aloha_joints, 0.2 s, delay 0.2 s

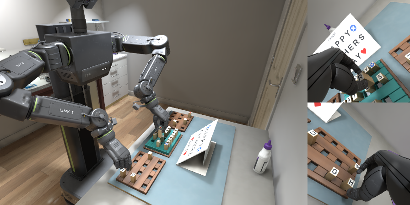R joints 90 65 -125 120 27 -52 90, 468 -276 75, 0 0 -100, 100 -8 0, 23, tips 13 15 105, 13 64 105, 5 37 62, -8 33 55, -18 33 50. L joints 94 6 -120 96 50 -66 108, 516 -43 108, 0 1 -100, -100 -1 0, 4, tips 13 -27 104, 13 -49 105, 6 -38 53, -9 -35 47, -18 -35 43. Torso joints 685. Base. Camera 791 -657 588, -41 79 -45, 89 46 1
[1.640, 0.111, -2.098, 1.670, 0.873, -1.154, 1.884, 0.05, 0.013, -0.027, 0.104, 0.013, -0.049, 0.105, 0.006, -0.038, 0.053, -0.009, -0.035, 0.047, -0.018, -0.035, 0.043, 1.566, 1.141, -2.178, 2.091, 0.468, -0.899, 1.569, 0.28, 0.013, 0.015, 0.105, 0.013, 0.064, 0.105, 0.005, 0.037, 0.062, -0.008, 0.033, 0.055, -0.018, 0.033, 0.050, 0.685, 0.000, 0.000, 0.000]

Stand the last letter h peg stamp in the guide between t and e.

[1.635, 0.117, -2.092, 1.675, 0.858, -1.146, 1.880, 0.00, 0.014, -0.038, 0.100, 0.015, -0.039, 0.102, 0.006, -0.038, 0.053, -0.009, -0.035, 0.048, -0.018, -0.035, 0.043, 1.569, 1.147, -2.179, 2.090, 0.471, -0.898, 1.563, 0.28, 0.013, 0.015, 0.105, 0.012, 0.064, 0.106, 0.005, 0.037, 0.062, -0.008, 0.033, 0.055, -0.018, 0.033, 0.050, 0.684, 0.000, 0.000, 0.000]
